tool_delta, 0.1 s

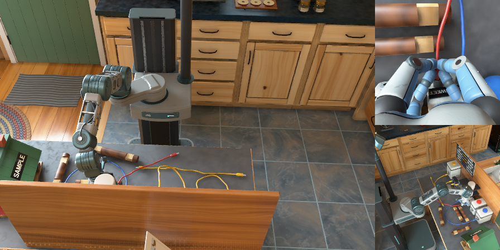R -302 1344 846, 17 99 3, 66 -9 -75, 7, tips 0 -11 158, 9 0 157, 0 16 155, -15 0 155. Base. Camera 1401, 1 73 68, 100 -1 0

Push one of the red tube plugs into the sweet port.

R493508495498498500493t500532476i458500463m500464472r536500471 B500500500
